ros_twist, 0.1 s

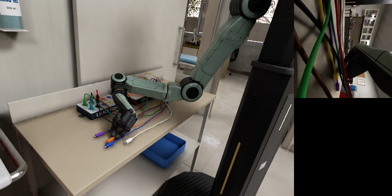R 148 520 15, -43 70 -58, -88 -45 10, 0, tips 19 47 147, 22 65 149, 8 52 82, -13 49 73. Base. Camera -378 748 424, 76 -51 -40, -52 -85 9

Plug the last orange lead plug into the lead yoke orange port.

twist: {linear: {x: -0.004, y: 0.013, z: -0.008}, angular: {x: 0.00, y: 0.00, z: 0.00}}
gripper: {position: 0.000}
thumb: {thumb_x: -0.002, thumb_y: -0.019, thumb_z: 0.004}
index: {index_x: -0.002, index_y: 0.034, index_z: 0.013}
middle: {middle_x: 0.000, middle_y: 0.001, middle_z: 0.013}
ring: {ring_x: 0.000, ring_y: 0.010, ring_z: 0.021}
cmd_vel: {linear: {x: 0.000, y: 0.000}, angular: {z: 0.00}}
